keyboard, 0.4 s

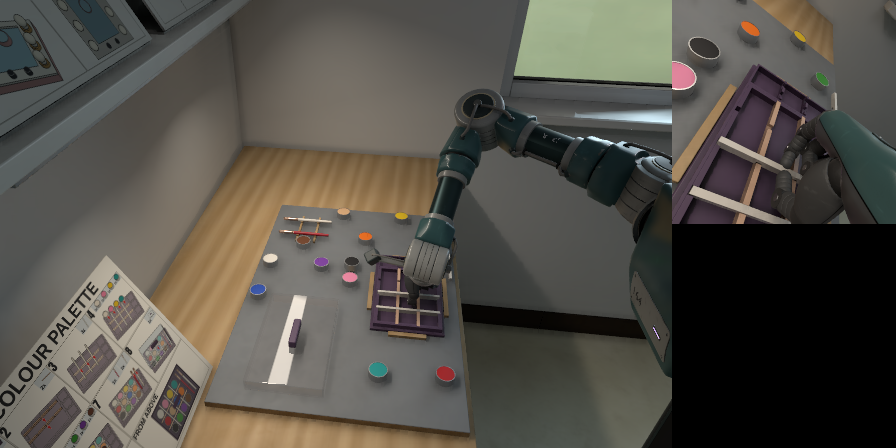R 176 772 824, -2 100 3, 23 -2 97, 0, tips 17 37 106, 19 54 108, 6 45 63, -10 42 56, -22 42 51. Base. Camera 798, 1 57 82, 100 -1 0

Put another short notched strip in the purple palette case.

> f3 s1 thumb 1 0 0 index 1 -1 -1
